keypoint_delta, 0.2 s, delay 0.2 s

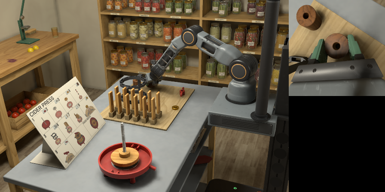R -2 917 2068, -24 69 68, 94 1 33, 49. Base. Camera 971, -2 44 90, 100 5 0

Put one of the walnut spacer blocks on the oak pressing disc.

R526431440497500494483500497
